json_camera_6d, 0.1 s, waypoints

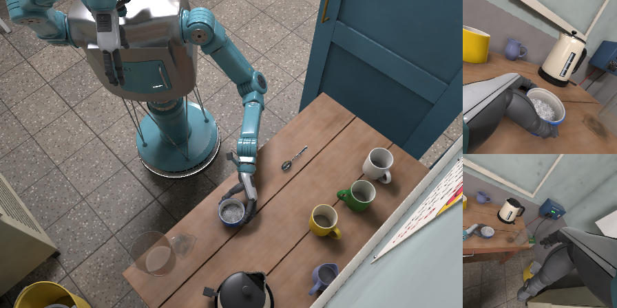R -276 -232 967, 5 46 89, -2 89 -46, 96, tips 15 -12 123, 21 106 124, 4 106 125. L 2 192 1268, -62 77 12, -70 -62 35, 80, tips 14 -1 125, 21 -96 126, 4 -95 125. Camera 2048, -5 -46 -89
{"right": {"position": [-0.276, -0.232, 0.967], "rotation": [0.999, -0.006, -0.050, -0.018, 0.890, -0.455], "gripper": 0.096, "thumb": [0.015, -0.012, 0.123], "index": [0.021, 0.106, 0.124], "middle": [0.004, 0.106, 0.125]}, "left": {"position": [0.002, 0.192, 1.268], "rotation": [-0.344, -0.137, -0.929, -0.703, -0.618, 0.352], "gripper": 0.080, "thumb": [0.014, -0.001, 0.125], "index": [0.021, -0.096, 0.126], "middle": [0.004, -0.095, 0.125]}}

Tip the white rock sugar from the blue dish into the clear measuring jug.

{"right": {"position": [-0.276, -0.233, 0.967], "rotation": [0.999, -0.005, -0.051, -0.018, 0.890, -0.455], "gripper": 0.096, "thumb": [0.015, -0.012, 0.123], "index": [0.021, 0.106, 0.124], "middle": [0.004, 0.106, 0.125]}, "left": {"position": [-0.008, 0.168, 1.201], "rotation": [-0.348, -0.139, -0.927, -0.700, -0.619, 0.356], "gripper": 0.066, "thumb": [0.017, -0.042, 0.120], "index": [0.021, -0.066, 0.125], "middle": [0.004, -0.081, 0.124]}}
